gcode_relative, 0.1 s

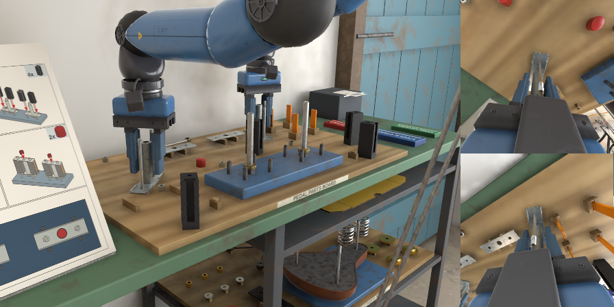R 634 -169 48, 0 0 -100, -30 -96 0, 32. L 532 214 47, 0 0 -100, -78 -63 0, 32. Base. Camera -136 627 311, 70 -64 -30, -67 -74 1

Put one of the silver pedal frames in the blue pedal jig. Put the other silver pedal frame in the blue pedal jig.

G4 P0
